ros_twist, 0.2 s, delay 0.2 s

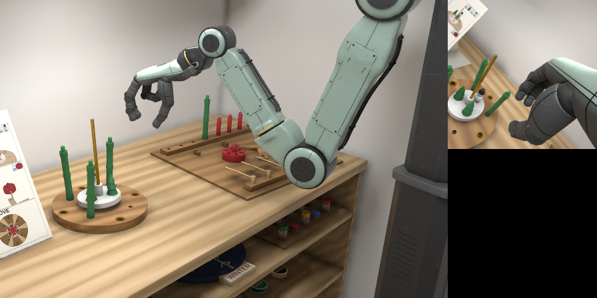R 560 209 229, 16 9 -98, 89 42 18, 38, tips 19 27 148, 31 85 150, 8 85 149, -13 49 79. Base. Camera -594 1101 726, 66 -66 -36, -69 -72 7

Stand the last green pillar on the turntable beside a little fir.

twist: {linear: {x: 0.121, y: -0.247, z: -0.011}, angular: {x: 0.01, y: 0.04, z: -0.38}}
gripper: {position: 0.039}
thumb: {thumb_x: 0.000, thumb_y: 0.000, thumb_z: 0.000}
index: {index_x: 0.000, index_y: 0.000, index_z: 0.000}
middle: {middle_x: 0.000, middle_y: 0.000, middle_z: 0.000}
ring: {ring_x: 0.000, ring_y: 0.000, ring_z: 0.000}
cmd_vel: {linear: {x: 0.000, y: 0.000}, angular: {z: 0.00}}
